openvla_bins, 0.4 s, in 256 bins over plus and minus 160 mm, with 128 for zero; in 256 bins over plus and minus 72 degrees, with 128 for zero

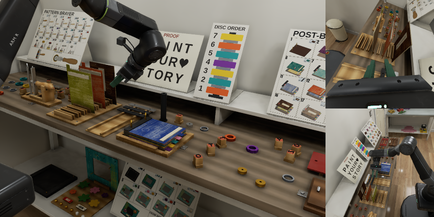R -175 -101 1094, -65 45 61, 29 -59 75, 27. Base. Camera 462, 2 -93 -37

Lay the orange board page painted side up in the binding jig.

114 128 151 127 151 170 62 128 128 128
